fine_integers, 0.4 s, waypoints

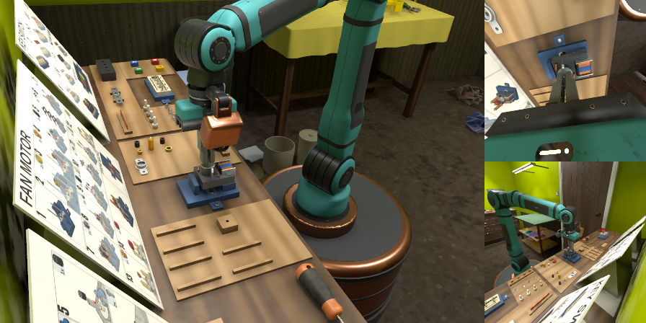R 602 126 84, 2 12 -99, -98 18 0, 4. Camera 965 727 565, -49 -66 -57, -82 56 7
60229,12610,8351,-19556,23360,1191,439

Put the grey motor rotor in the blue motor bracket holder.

60401,13099,7835,-20135,24067,75,37
